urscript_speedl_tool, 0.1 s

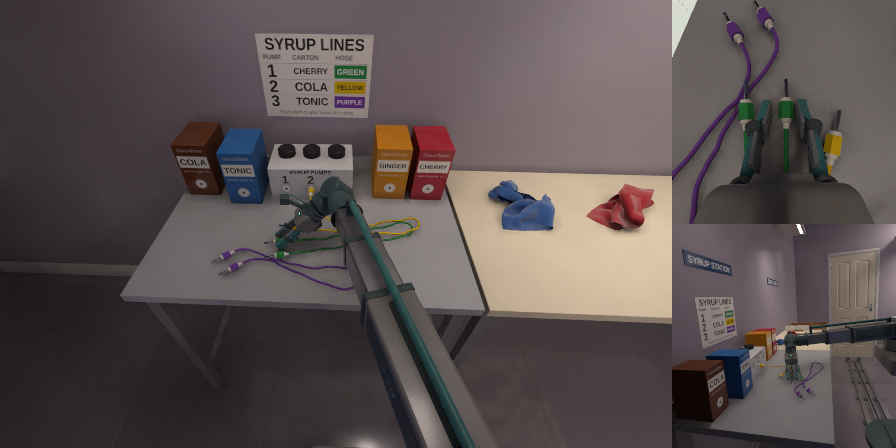R -164 682 634, -73 67 -12, -17 0 99, 30. Base. Head 2 44. Camera 1523, 0 70 72, 100 0 0

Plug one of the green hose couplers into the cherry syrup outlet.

speedl(in_tool([-0.002, 0.001, 0.004, 0.00, 0.00, 0.00]), a=5)
rq_move(174)
set_base([0.000, 0.000, 0.00])
set_head([0.00, 0.00])
